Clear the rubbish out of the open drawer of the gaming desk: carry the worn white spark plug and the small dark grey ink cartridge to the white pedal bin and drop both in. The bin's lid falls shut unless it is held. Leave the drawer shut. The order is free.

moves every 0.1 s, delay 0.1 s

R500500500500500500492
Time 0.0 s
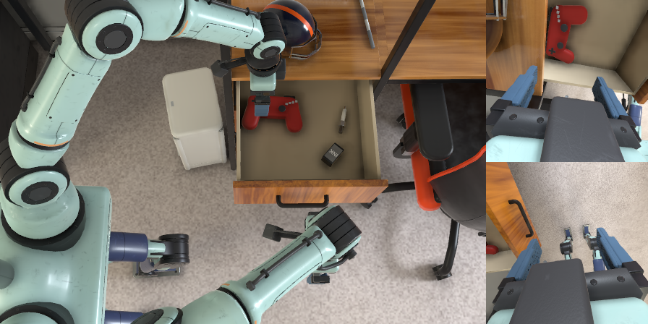C573 R536746281500600500501500400094e477666240 L512756371500600500501500400094e454654352

R497498503504498500500 L511499494500496500500
R491495508510495500492 L527498485500489501491
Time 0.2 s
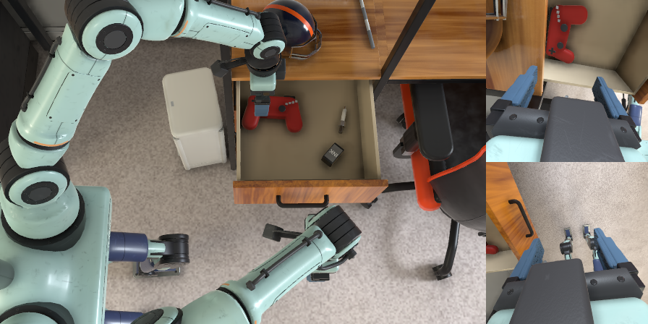C573 R536746281500600500501500400086e477666240 L512756371500600500501500400094e454654352

R486492512516493500500 L543500476499484502500
R483490515520491500492 L551505472499481502490
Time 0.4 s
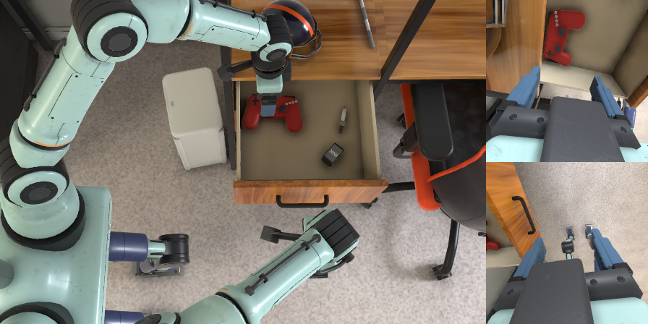C573 R535745283500600506504506400078e477665239 L517755368500600500508500400085e455655351

R483489515521491500500 L552512474500480502500
R482489516521491500491 L552519476500479502497
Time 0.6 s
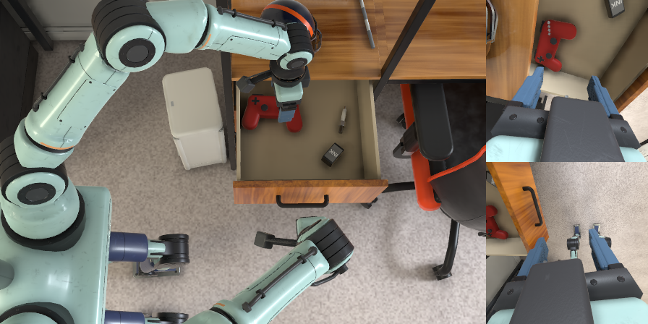C573 R532743285499598517509517402070e476662234 L525756364498600499519499402075e461660349

R482488515520491500500 L551524479500479501500
R482488515520491500492 L550528480500479500500
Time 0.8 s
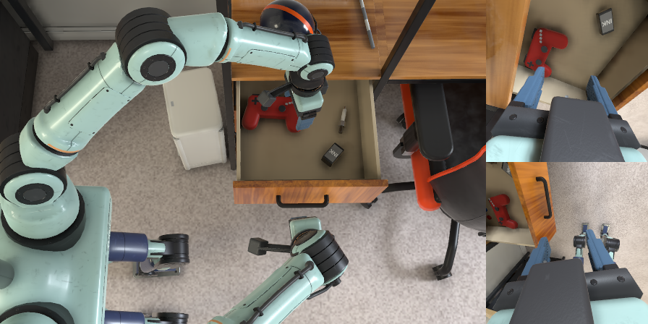C573 R529741288498596529514529405061e474660229 L534759360497600499531500405072e468666347

R482488515521491500500 L547532481501479498500
R481488515521491501492 L544535481502479498500
